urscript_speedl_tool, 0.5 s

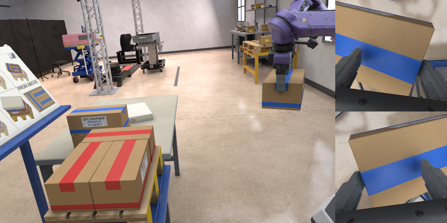R 484 233 1093, -16 94 -31, -44 -35 -83, 94. L 400 234 939, 17 94 31, -44 35 -83, 94. Base. Camera 565, -3 32 95, 100 9 0

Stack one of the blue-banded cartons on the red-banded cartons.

speedl(in_tool([-0.162, -0.099, -0.043, 0.01, 0.25, -0.60]), a=5) # right
rq_move(0) # right
speedl(in_tool([-0.060, -0.116, 0.049, 0.00, -0.27, -0.60]), a=5) # left
rq_move(0) # left
set_base([0.000, 0.000, 0.000])
